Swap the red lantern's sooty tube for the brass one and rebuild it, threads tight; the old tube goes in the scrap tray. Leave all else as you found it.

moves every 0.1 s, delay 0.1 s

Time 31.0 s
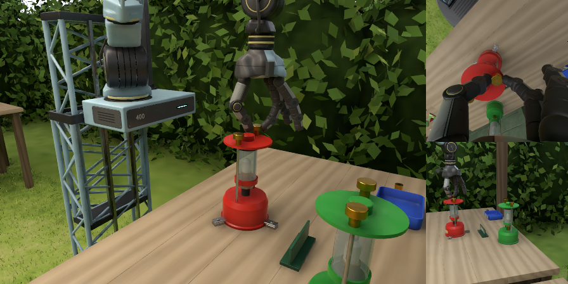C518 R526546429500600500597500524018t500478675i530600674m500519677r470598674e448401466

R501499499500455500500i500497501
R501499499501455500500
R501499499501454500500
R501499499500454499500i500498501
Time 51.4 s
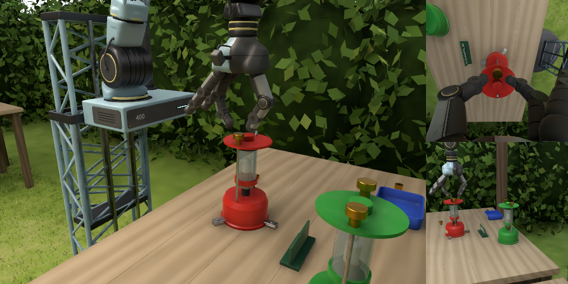C518 R514540410500600500421500562035t500470675i530625657m500528678r470624657e455399480

hold
R500499501
hold
hold
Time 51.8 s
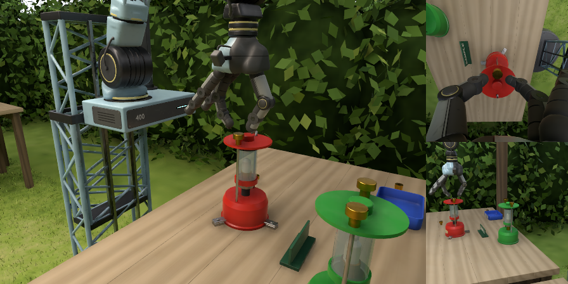C518 R514540411500600500421500562035t500470675i530625657m500528678r470624657e455399479

R498505500
R497510500
R498512500
R500511500m500499500
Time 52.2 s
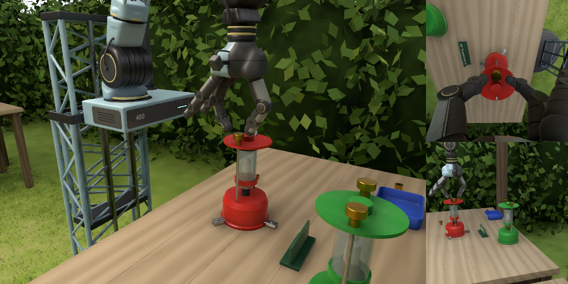C518 R513543411500600500421500562035t500470675i530625657m500528678r470624657e456399479

R500508500t500504500m500496500
R500505500
R500503500m500496500
R500501500t500504500m500496500
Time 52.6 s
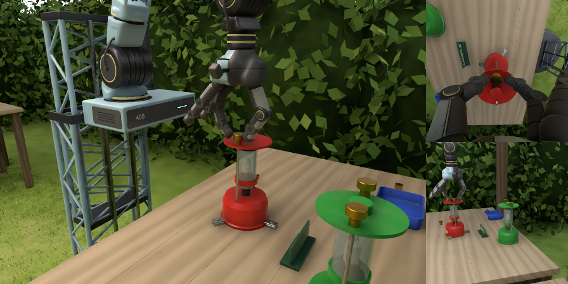C518 R513546411500600500421500562029t500473675i530625657m500525678r470624657e458400477

Rm500496501
Rt500504501m500496501
Rt500499500m500495500
Rt500501500m500498499
Rt500511496i500498502m500483493r500497503
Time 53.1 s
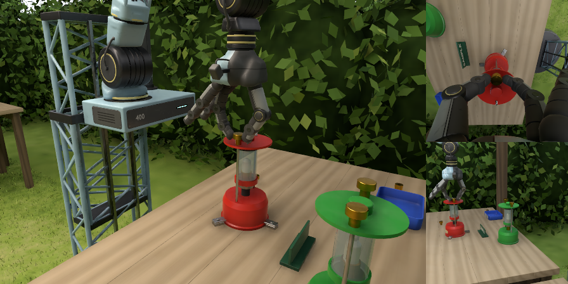C518 R513546411500600500421500562023t500475676i530625657m500521679r470624657e458400477

Rt500522491i500495505m500468484r500494505
Rt500529487i500491507m500458476r500493506
Rt500527487i500492507m500459477r500492506
Rt500527487i500492506r500492506
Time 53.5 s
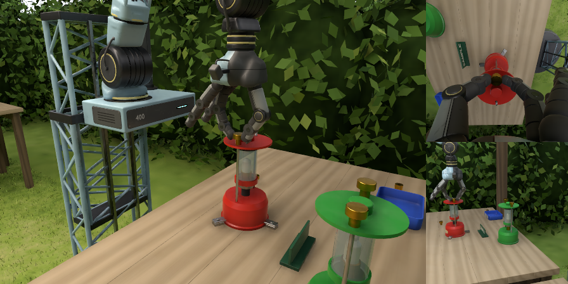C518 R513547411500600500421500562018t500477675i530617663m500519677r470618662e458400477

Ri500492506r500492506
Rt500527488i500492505m500459477r500492505
Ri500493505r500492505
Ri500494503r500492505
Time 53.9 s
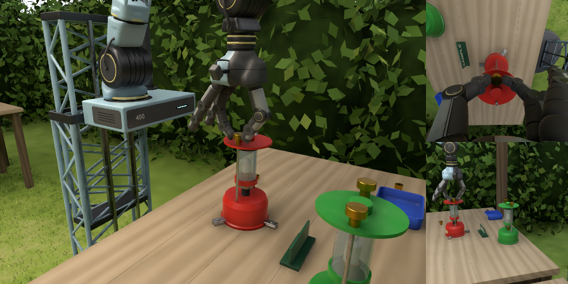C518 R513547411500600500421500562018t500477675i530609669m500519677r470610668e458400477

R500498500i500496502r500492505
Ri500499500r500492504
Ri500496502r500495502
hold
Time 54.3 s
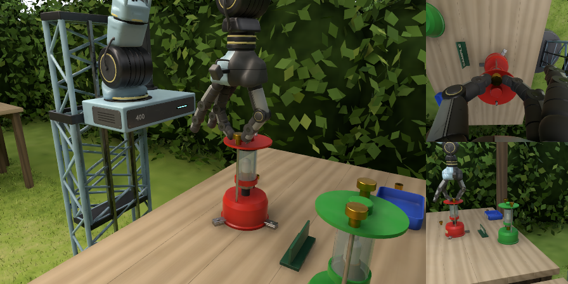C518 R513547411500600500421500562018t500477675i530604672m500519677r470598675e458400477

Ri500495502r500497501
R500498500500490500500
R500498500500473500500i500496501
R500498501500472499500
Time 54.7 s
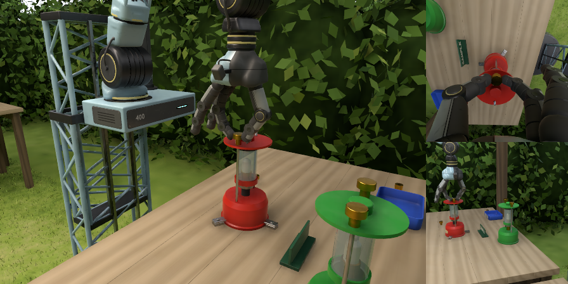C518 R513547410499600500415499552018t500477675i530598675m500519677r470595676e458401477

R499498501500485499500
hold
hold
R500498501500482500500
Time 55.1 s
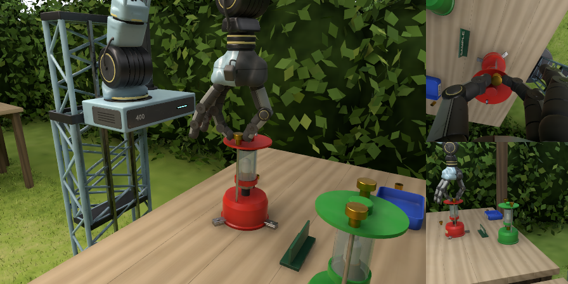C518 R513547410500600500406500534018t500477675i530595676m500519677r470595676e457400476

R500498501500464500500
R499498501500457499500
R499498501500456499500
R499498501500457499500
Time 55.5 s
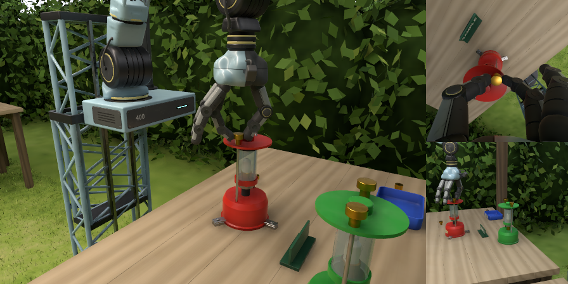C518 R513547410500600500401500483018t500477675i530595676m500519677r470595676e456400475

R499498501500457500500
R499498501500457500500e491499493
R499498501501457500500
R498498501501457499500
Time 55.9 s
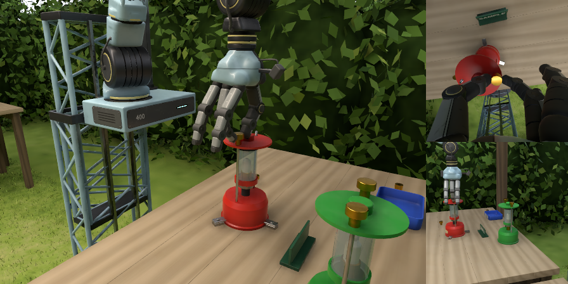C518 R513547410500600499426499432018t500477675i530595675m500519677r470595676e453400473

R499498501501457499500
R498498501501457499500
R498498500500457500500
R498498501500457500500
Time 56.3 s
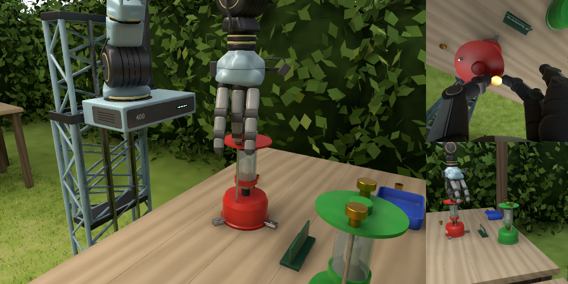C518 R513546410500600500491500400018t500477675i530595675m500519677r470595676e451400470

R498498501501457500500
R498498500501457500500
R498498500501457500500
R498498500501457500500
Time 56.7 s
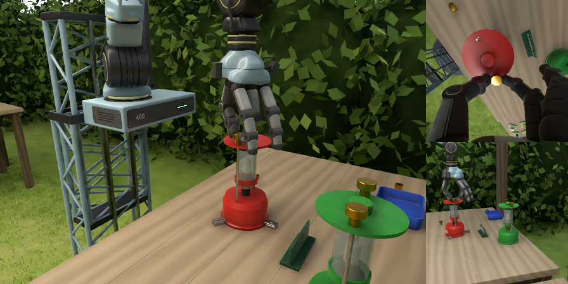C518 R513546410500600500547499412018t500477675i530595675m500519677r470595676e448400468

R498498500500458500500
R498498500500458500500e490501493
R498498499501457500500
R498498499501456500500
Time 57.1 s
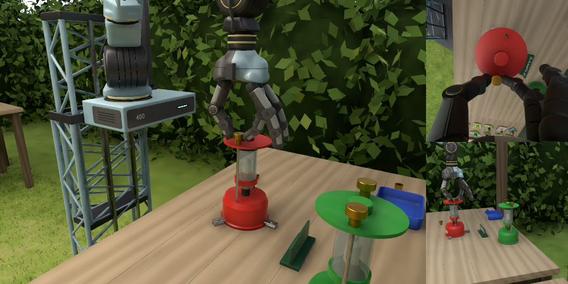C518 R513546411500600500594500465018t500477675i530595675m500519677r470595676e445401465

R498498499500456500500
R498498499500455500500
R498498499500455500500
R498498499500455500500
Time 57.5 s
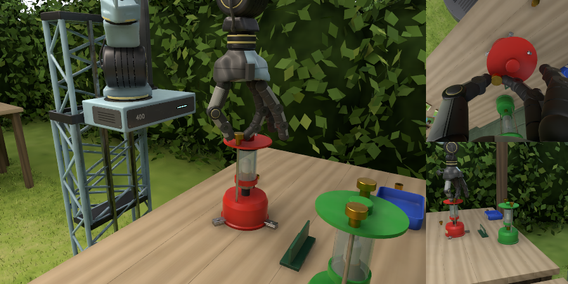C518 R513546411500600500595500532018t500477675i530595675m500519677r470595676e442402462

R499498499500456500500
R499498499500456500500
R499498499500455500500e488504488
R499498499500454500500
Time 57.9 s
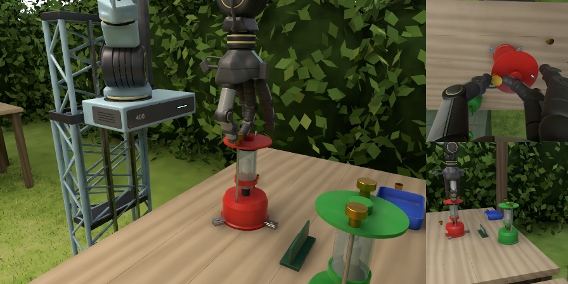C518 R513546411500600500560500580018t500477675i530595675m500519678r470595676e439403458

R499498499500453500500
R499498499500453500500
R499497499500453500500
R499497500500453499500
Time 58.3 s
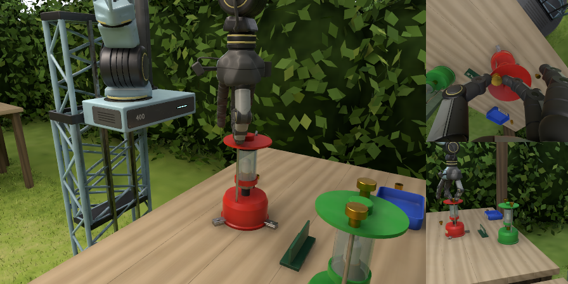C518 R513546411500600500484499599018t500477675i530595675m500519678r470595676e433405452

R499497500500452499500t500521491i500499501m500468485
R499497500500452500500t500507497i500499500m500488496e481510480
R500497500500453500500t500500499i500500499m500501500
R499498500500468499500t500500499i500501500
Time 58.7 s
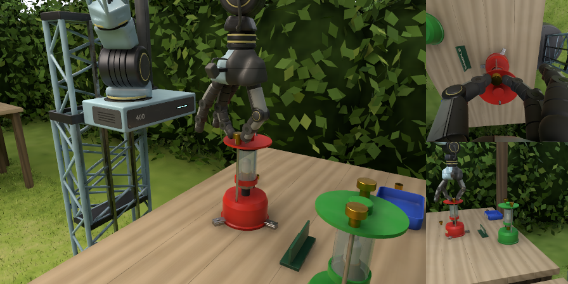C518 R513546411499600500422499563020t500476675i530594676m500520678r470595676e426409444

R500498500500488499500t500500499i500501500
Rm500500499
Rt500498500i500501499m500503500r500502499
Rt500494501i500511495m500507500r500511494
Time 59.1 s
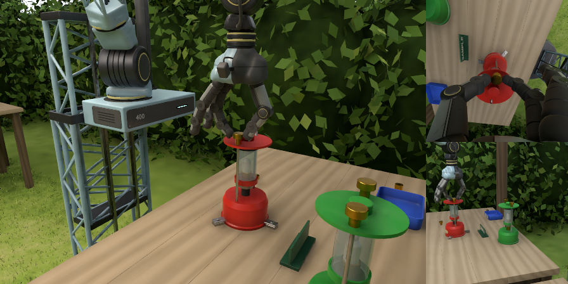C518 R513546411500600500411500546024t500475675i530595676m500521678r470595676e422411441

Rt500493501i500516491m500507500r500517491
R500501500t500496501i500516490m500504500r500516490
Rt500499500i500516489r500515490
Ri500513490r500512491
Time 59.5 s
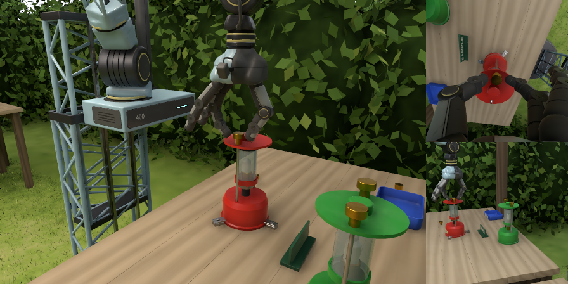C518 R513546411500600500412500547035t500469676i530610668m500528678r470610668e422411441

Ri500508494r500509493
Ri500505496r500506495
hold
R500499501500508500500
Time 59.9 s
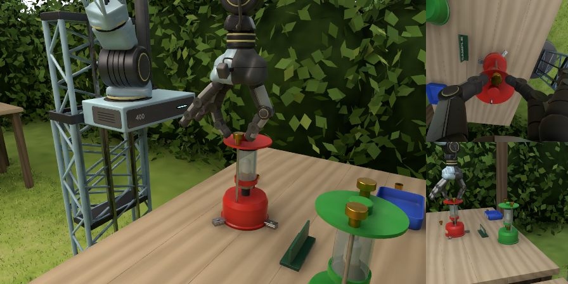C518 R513546411500600500412500547035t500469676i530624658m500528678r470623658e422411440

R500496501500527500500
R500494501500543501500
R500496500500548501500
R500499499499548501500
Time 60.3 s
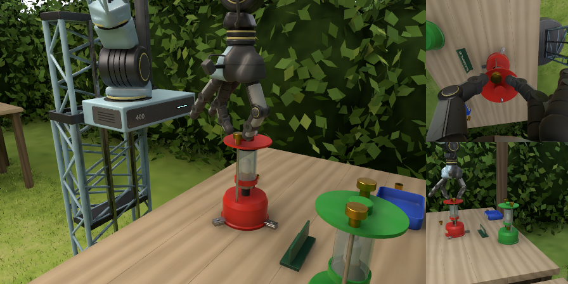C518 R513544411500600500442500581035t500469676i530624657m500528678r470624657e426408446

R500500499499547500500
R501499501500546500500
R500499501500546500500
R500500499500545501500
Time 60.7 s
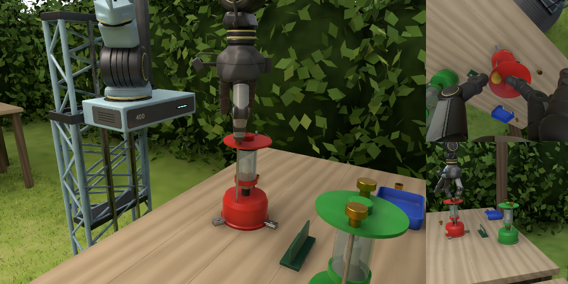C518 R513544411500600500510500599035t500470676i530624657m500528678r470624657e433404455

R500500500500545501500
R500500500500546500500
R500500500500545500500
R500500500500544500500e506498507
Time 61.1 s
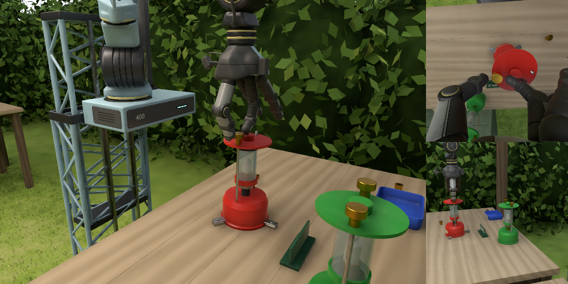C518 R513544411500600500566500575035t500470676i530624657m500528678r470624657e439402460

R500500499500544501500
R499500500500544501500
R500500500500543500500
R500500500500543500500
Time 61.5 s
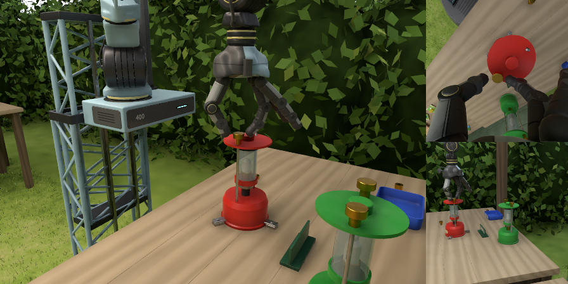C518 R513544410500600501600500509035t500470676i530624657m500528678r470624657e442401463

R499500500500544501500
R500500500499544501500
R500499500499543500500
R500499501500542500500
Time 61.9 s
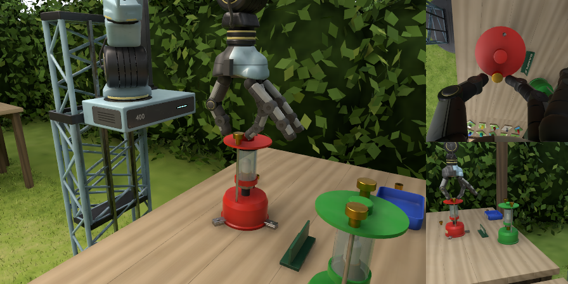C518 R513545410500600500588500452035t500470676i530624657m500528678r470624657e445401467

R500500500500542500500
R500500500500542500500
R500500501500541501500e503500503
R500500500500541501500
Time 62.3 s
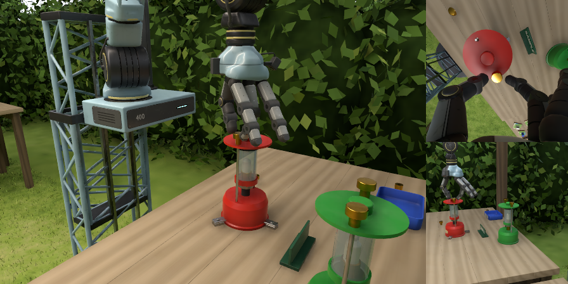C518 R513544410501600500541500409035t500470676i530624657m500528678r470624657e448400470

R500500500500542500500
R500500501500542500500
R499500501499542501500
R500500500499542501500
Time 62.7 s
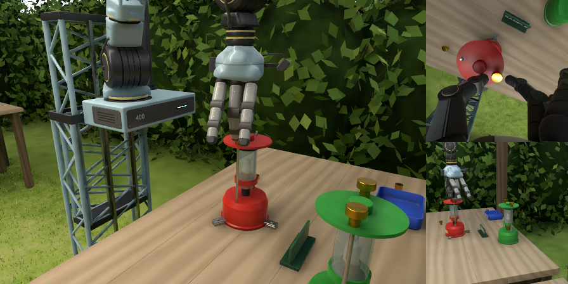C518 R513544411500600500470500405035t500470676i530624657m500528678r470624657e449400471

R501500500500542500500
R500499500500542500500
R500500500500541500500
R500500500500541500500
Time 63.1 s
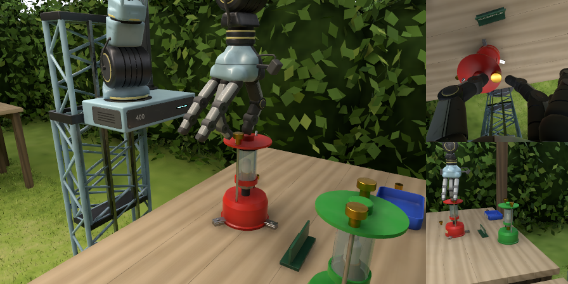C518 R513544411500600500418500442035t500470676i530624657m500528678r470624657e452400474

R500500500500542501500
R500501500500542501500
R501503500500542501500e504500501
R500503500499542500500t500502500m500497500
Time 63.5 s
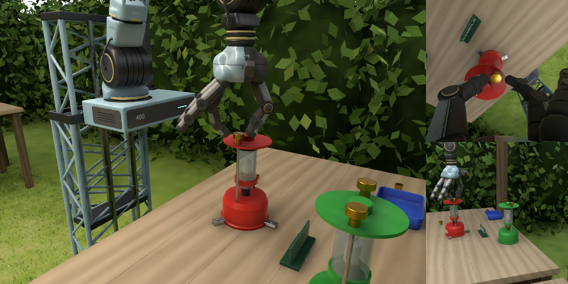C518 R513545411500600500400500502035t500470676i530624657m500528678r470624657e454400476

R500503500499542500500t500504500m500495500
R500503501500540500500t500504500
R500502500500525501500t500504500m500495500
R500501499500509501500t500504500m500495500
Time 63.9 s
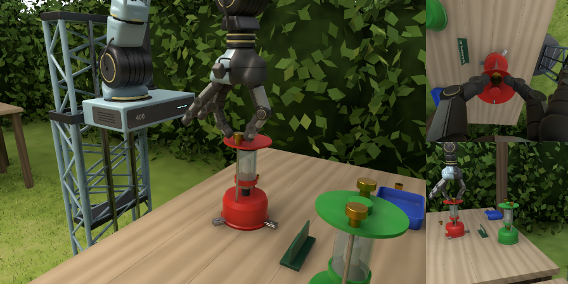C518 R513546411500600500419500559027t500473675i530624657m500523678r470624657e457400477

R500500500t500504500m500495500
Rt500499500m500499500
R499500500500497500500t500508497i500497502m500486494r500498502
R500500500500483500500t500519492i500493506m500470486r500493506
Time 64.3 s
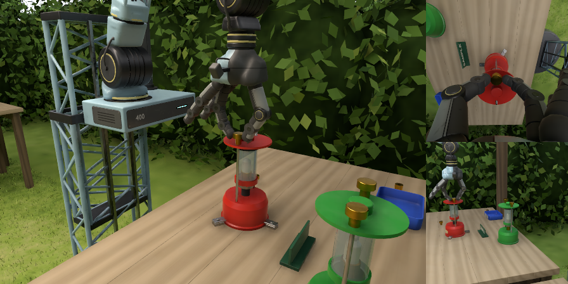C518 R513546411499600500421500561023t500474676i530624657m500520678r470624657e457400477

R500500500500467499500t500528487i500492506m500460477
R500499500500459499500i500492506m500461478r500492506
R500499500500458500500t500527488i500492506m500460478r500492506
R500499500500458500500i500492505m500461478r500492506
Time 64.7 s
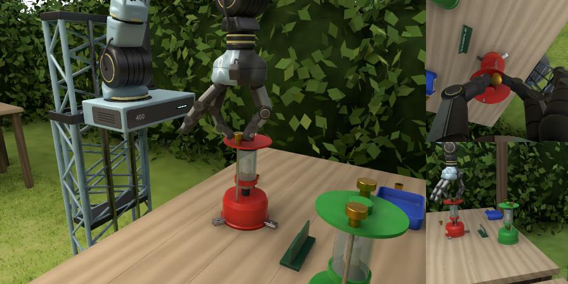C518 R513546410500600499401500516018t500477675i530615664m500518677r470616664e456400476

R500499500501458500500i500492505r500492505
R499499501501458499500i500492505r500492505e492499493
R499499501500458499500i500492505r500492505
R499499501500458499500i500492504r500492505
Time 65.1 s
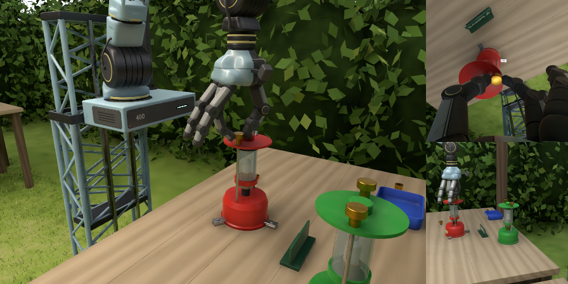C518 R513546410500600500411500454018t500477675i530605671m500518677r470606671e454400473

R499499501500458500500i500491504r500493504
R499499501500458500500
R499499501501458500500
R499499501501458500500
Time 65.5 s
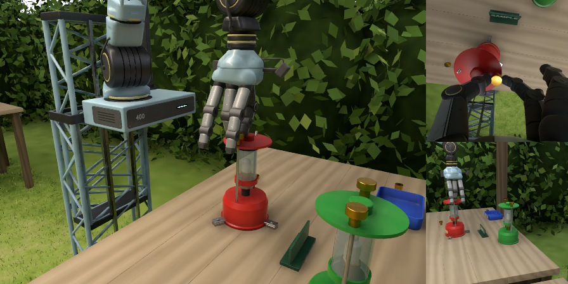C518 R513546410500600499457499410018t500477675i530596675m500518677r470599675e452400471

R498499501501458499500
R498498501501458499500
R498499501501458500500e491501493
R498499501500458500500
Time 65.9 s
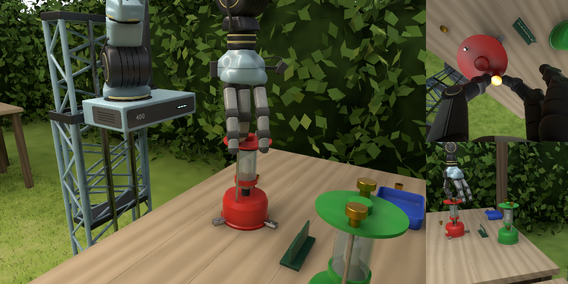C518 R513546410500600500520500402018t500477675i530595675m500518677r470598675e449400469

R498498500500458500500
R498498500501457500500
R498499500501456500500
R498498500501456500500
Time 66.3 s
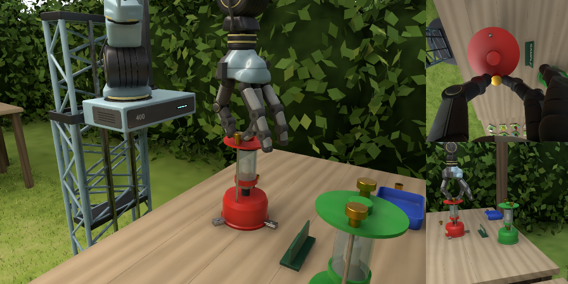C518 R513546410500600500576500435018t500477675i530595675m500518677r470598675e446401466

R498498500500457500500
R498498500500457500500
R498498500500456500500e490502490
R498498499501456500500
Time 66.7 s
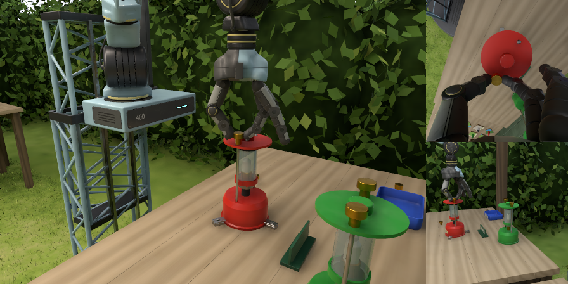C518 R513546411501600500600499496018t500477675i530595675m500519677r470598675e444401464

R498498499501456500500
R498498499500456500500
R498498499500456500500
R499498499500455500500
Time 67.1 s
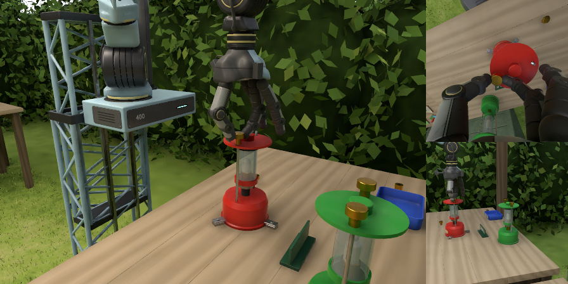C518 R513546411500600500585499552018t500477675i530595675m500519677r470598675e439402459

R499498499500454500500
R499498499499454500500
R499498499499454500500e486505487
R499498499500454500500
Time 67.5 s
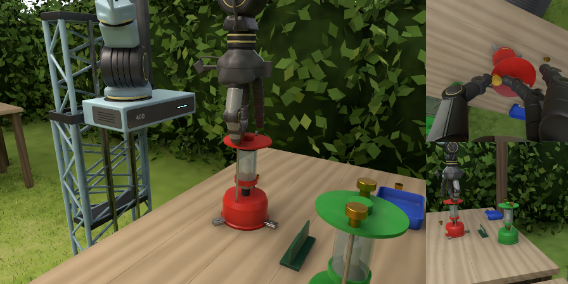C518 R513546411500600500523500597018t500477675i530595675m500519677r470598675e435404455

R499498499500453500500
R499498499500452500500
R499498500500452499500t500522490i500499501m500465482r500499500
R499498500500452499500t500510496m500484494
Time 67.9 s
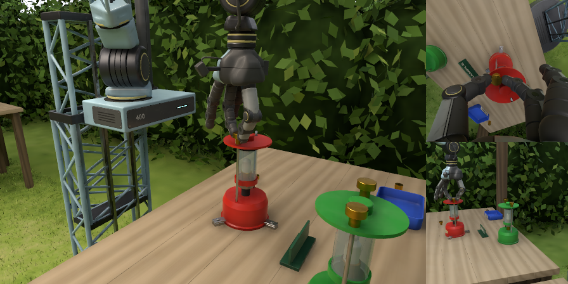C518 R513546411499600500461500592018t500477675i530595675m500519677r470598675e429407447

R499498500500451500500t500500499i500500499m500500501r500501500
R500498500500465500500t500500499i500500499m500501500r500501500
R500498499500486499500t500501500
Rt500500499i500501500m500500499
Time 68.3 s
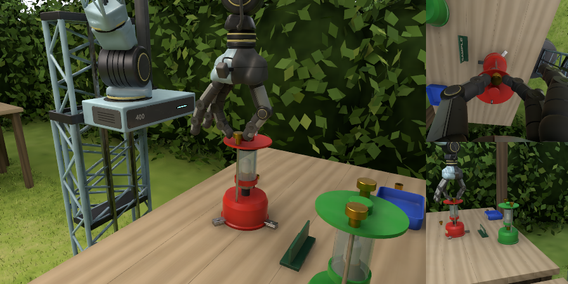C518 R513546410500600500412500547023t500475675i530594675m500521678r470599675e421412439

R500500501t500498500i500503499m500502499r500501499
Rt500495500i500509496m500506499r500507496
Rt500494501i500518491m500507500r500515491
Rt500496501i500517490m500505501r500519487
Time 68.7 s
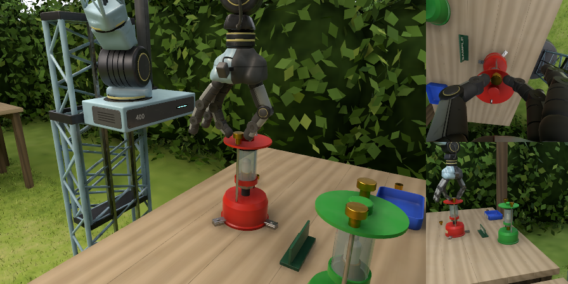C518 R513546411500600500412500547029t500472675i530601673m500524677r470602673e421412439

R500498500500515501500t500499501i500515490r500514490
R500495500500536501500i500512491r500511491
R501494501500547500500i500509493r500507494
R501497501500548500500i500505496r500505496
